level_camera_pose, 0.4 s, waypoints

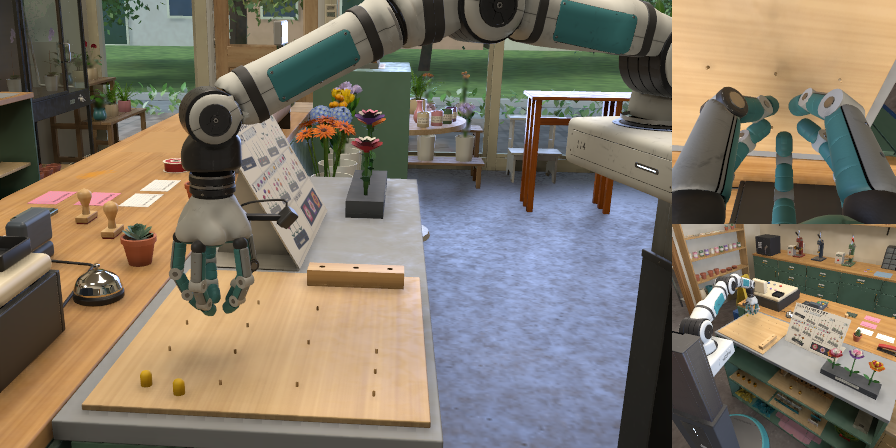R -160 388 936, 0 100 0, -80 0 -60, 28, tips 0 -22 146, 20 -7 146, 13 17 147, -13 18 147, -21 -7 146. Base. Camera 484, 0 29 96, 100 -1 0
R460597484500600500420500440028t500500500i500500500m500500500r500500500l500500500 B500500500

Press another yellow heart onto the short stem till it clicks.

B533607463
